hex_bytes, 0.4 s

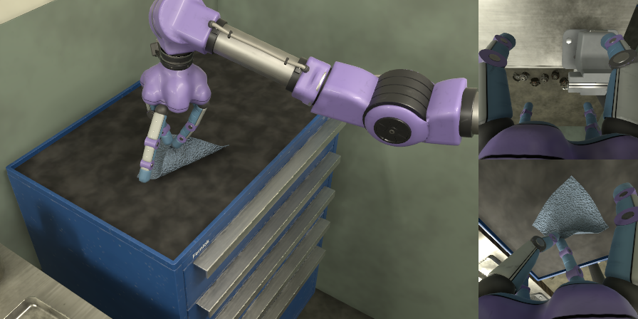R -132 680 873, -11 99 4, 94 11 -33, 0, tips 0 -11 183, 126 0 172, 0 8 182, -126 0 172. L -71 665 192, 0 100 0, -19 0 98, 195, tips 0 110 179, 110 0 179, 0 -110 179, -110 0 179. Camera 1723, 0 65 76, 100 0 0

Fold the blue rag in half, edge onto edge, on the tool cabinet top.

84C77B7CF82B7F67BCFFF800800800800800800800800800800800800800800800800800800000800800800800800800800800800800800800
